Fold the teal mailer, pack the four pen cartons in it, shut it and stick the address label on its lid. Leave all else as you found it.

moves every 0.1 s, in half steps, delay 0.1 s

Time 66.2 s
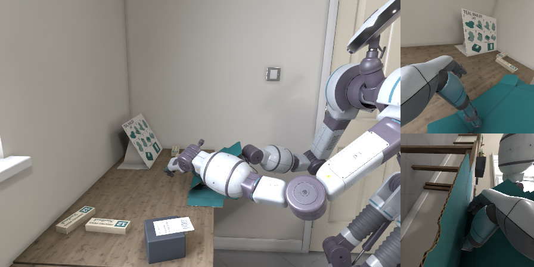C514 R510639557417551523468490406090t516503653i529614654m507614654e659634621 L481628554529574561591499458119t521521649i530370654m506370654e580601442

Rt527499500 Lt491504497
Rt527499500 L496520499
Rm497499499 L482512499504500504500
Rt528499500i507497500 L463502501509500503500t492504497
L443496499513500501500
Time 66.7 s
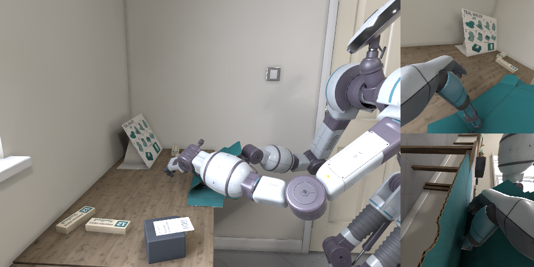C514 R510638557417551523468490406090t517503653i529613655m506613655e659634621 L480628554529573561591499458119t522522649i530370654m506370654e580600443

Rt527499499 L431498495513498501500t492499499
Rt527499499m502501500 L422504490511492500500t492495501
L423508485513484498500t496494502
L423508480513480498500t502492504
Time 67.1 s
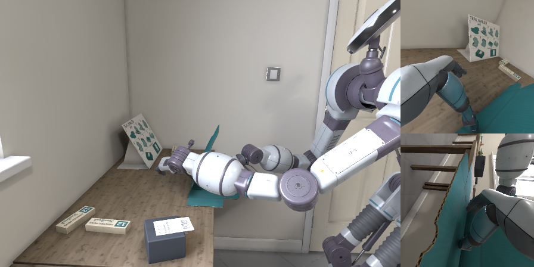C514 R510638557417551523468490406090t517502653i531613655m504613654e659634621 L469626553529568567592501460119t515524647i530370654m506370654e576597450

Ri504497500 L424508473510476498500t505492504
Rt528500500 L432496453504472498500t507493504e492488485
L445488424499470499500t505496502e504496446
Ri503496501 L462476398493470502500e514502415
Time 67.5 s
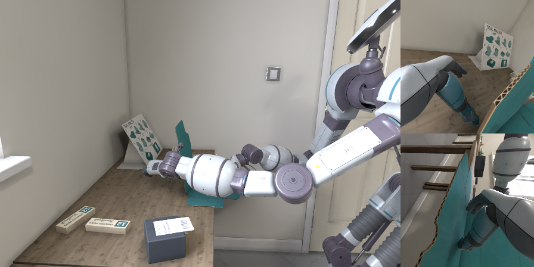C514 R510638558417551523468490406090t518503653i531614654m506613654e659634621 L456626548519563575597501475119t519516651i530370654m506370654e574594453

L480472390490470502500
L518474405490476502500
R493538504494500492500t528501500i503496501 L561482426489484500500
R492536506491500483500t529501500 L606494457492494500500
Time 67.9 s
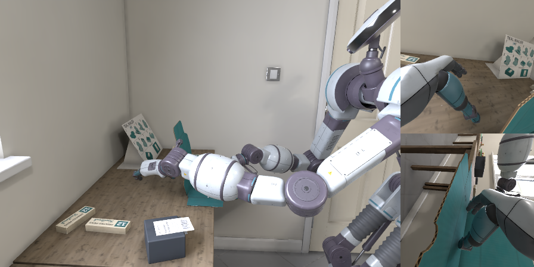C514 R510638557417551523468490406090t518502653i531613655m506613654e659634621 L452619527503567574600501495119t521513652i530370654m506370654e578596434

R490532507489500473500i503496501 L632500479493500499500
R487530507486498465500 L648506491494506497500e584542411
R486530506485498458500i502496500 L651504494496508499500e581532417
R486528509483498454500t528501499 L650506495494508500500e583526424
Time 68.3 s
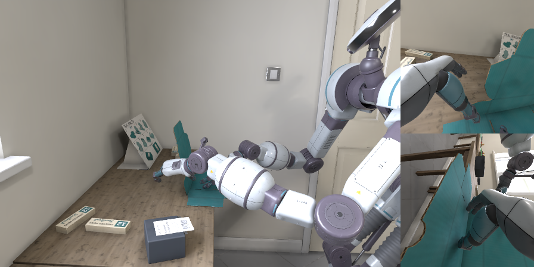C514 R510638558424562521467491406090t518503653i531613655m506613654e652632624 L477617520500572570600502498119t521513652i530370654m506370654e594605415

R486528509482498452500e438476513 L647508498490510502500e579520434
R487528507482498455500e439480506 L626508512482520513500e554506446
R489528506482498455500t526501499e442482503 L603510525471532528500
R489528506482498455500i501495501 L576512536466538536500
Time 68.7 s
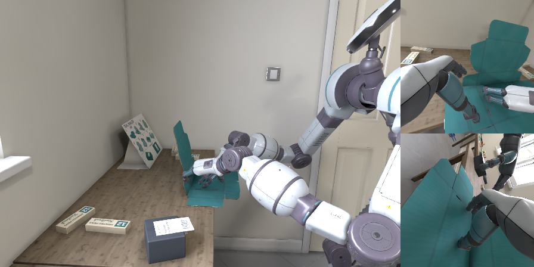C514 R508637558444582515466495406090t520503653i531614654m506613654e637626627 L507618519500577564599507491119t521513652i530370654m506370654e609609401

R490526507480500454500 L562512539463538539500
R492524506480500457500t524501500 L555514538462538541500
R493518504483498462500t523501500 L555512538462538541500
R495502511486494474500t521500500i500496500 L556514537463538542500
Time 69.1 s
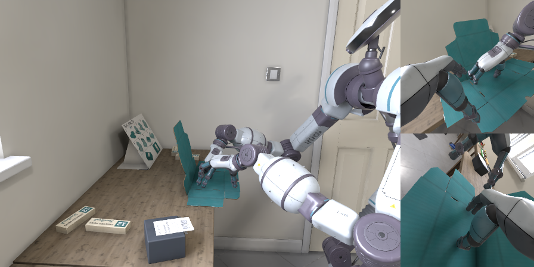C514 R506637559470595508466497406089t523503653i531613655m506613654e623621627 L520620525490589544589528463119t521513652i530370654m506370654e610607397

R496484521490490485500 L558514538464538541500
R499482548491486492500t513501499i499502499 L558514535463538542500
R502488571494482495500t492499500i498504499 L560514535463536542500
R505500588496482496500t484499501i499504500e508478535 L562516534464536541500e482484502
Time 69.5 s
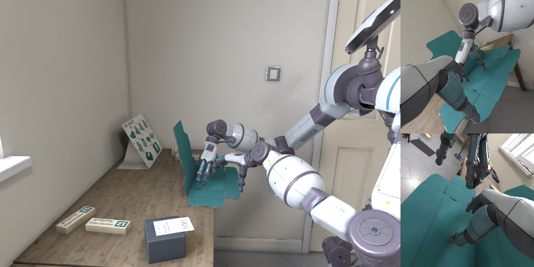C514 R506634563483598502473497404088t544503653i531609655m506613654e616616629 L531623531472593524565537434119t521513652i530370654m506370654e607604397

R504504589497482494500t483499500 L560516535464536541500
R504504581498484496500t486500500 L558516532463536542500
R505504565498486496500 L560518532463536542500
R504502539500492497500t495500500 L562520531463536539500
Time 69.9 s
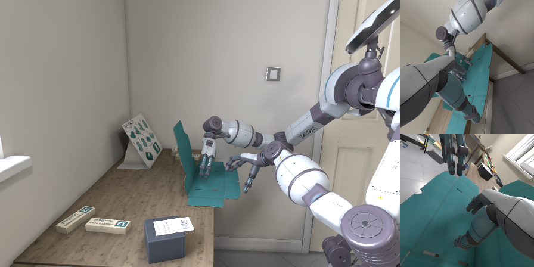C514 R507634580485599498486495401090t527502653i530613655m506613654e617611636 L542625538449585511535532412119t521513652i530370654m506370654e604602398

L559520531463536539500
L552528538466532542500e478500529
L545542548469528545500e486520544
L532562566473518546500e503550566
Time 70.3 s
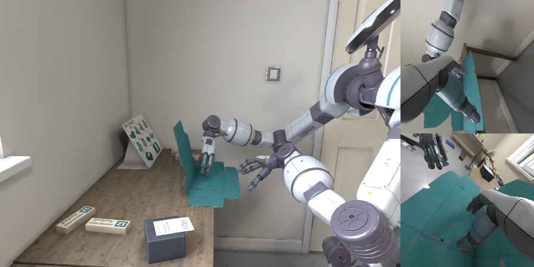C514 R507634585487599497489495401090t522502653i530613655m506613654e617609638 L553629544428569506505513401119t521513652i530370654m506370654e600602402

L519578579480510547500e521574583
L511582585486504547500e532580591
L508582582489502544500e537574589
L505568571490502537500
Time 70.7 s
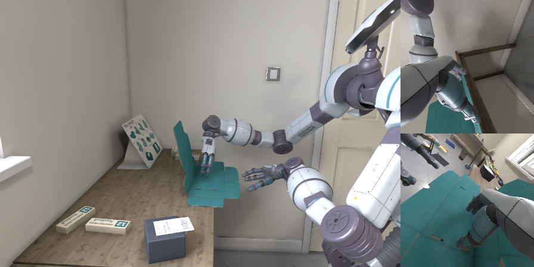C514 R507635585487599497489496401090t522502653i530613655m506613654e617609638 L556641559410542504494497400119t521513652i530370654m506370654e602614417

L504554554492502529500
L501530528496502516500
L500514508
hold
